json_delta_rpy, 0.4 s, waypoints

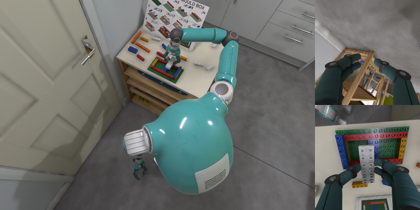R 496 -194 840, 3 1 -100, 86 51 3, 26, tips 0 -22 145, 12 21 146, -12 21 146. L 7 320 234, -68 31 -66, 1 -90 -43, 30, tips 0 24 146, 12 -23 147, -12 -23 147. Base. Camera -109 263 1828, 35 -21 -91, -48 -88 2

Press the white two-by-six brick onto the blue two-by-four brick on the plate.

{"right": {"position": {"x": 3.8, "y": 35.3, "z": -12.9}, "rotation": {"roll": 0.4, "pitch": -0.1, "yaw": 0.0}, "grip": 0.08, "thumb": {"thumb_x": 0.0, "thumb_y": 16.6, "thumb_z": -6.1}, "index": {"index_x": 0.0, "index_y": -14.0, "index_z": -4.0}, "middle": {"middle_x": 0.0, "middle_y": -13.5, "middle_z": -4.1}}, "left": {"position": {"x": 0.0, "y": -0.1, "z": 0.0}, "thumb": {"thumb_x": 0.0, "thumb_y": 0.0, "thumb_z": -0.7}, "index": {"index_x": 0.0, "index_y": 0.1, "index_z": -0.4}, "middle": {"middle_x": 0.0, "middle_y": 0.1, "middle_z": -0.4}}}
